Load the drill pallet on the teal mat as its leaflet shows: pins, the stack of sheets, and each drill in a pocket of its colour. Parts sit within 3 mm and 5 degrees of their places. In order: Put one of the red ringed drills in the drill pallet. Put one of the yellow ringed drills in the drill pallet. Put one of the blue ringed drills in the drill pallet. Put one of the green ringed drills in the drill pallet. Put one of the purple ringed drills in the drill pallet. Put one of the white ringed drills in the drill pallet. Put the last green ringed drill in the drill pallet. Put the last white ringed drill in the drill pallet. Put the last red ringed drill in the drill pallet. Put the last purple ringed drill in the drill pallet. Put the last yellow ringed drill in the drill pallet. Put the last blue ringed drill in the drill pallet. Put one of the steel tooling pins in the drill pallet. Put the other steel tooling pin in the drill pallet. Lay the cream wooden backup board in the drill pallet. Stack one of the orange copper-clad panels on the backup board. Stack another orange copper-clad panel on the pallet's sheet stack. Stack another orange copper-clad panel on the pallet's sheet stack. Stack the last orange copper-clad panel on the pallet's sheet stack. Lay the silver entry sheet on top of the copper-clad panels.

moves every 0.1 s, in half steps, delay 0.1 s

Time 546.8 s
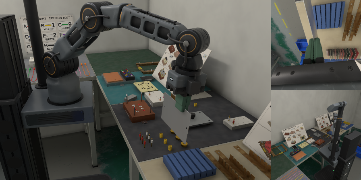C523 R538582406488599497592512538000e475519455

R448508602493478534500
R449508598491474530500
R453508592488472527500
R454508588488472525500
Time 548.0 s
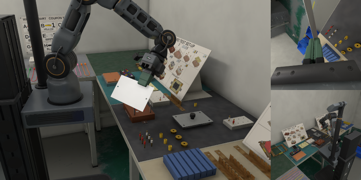C523 R510585462457575450534565568000e461500489

R471504565487466513500
R472504560487464511500
R476504555487464506500
R479502551487464505500
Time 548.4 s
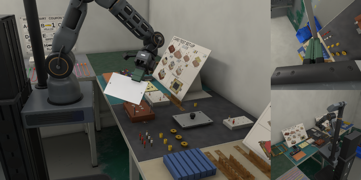C523 R505586473464567435513573567000e458499495

R479502551487464506500
R479504551489462506500
R479504551489462504500
R480502553487464505500
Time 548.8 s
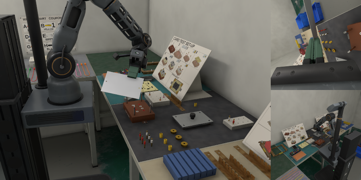C523 R500587485485558420490579560000e453497502

R480502553487464506500
R483504555489462504500
R480504553488462502500
R482504553490462501500
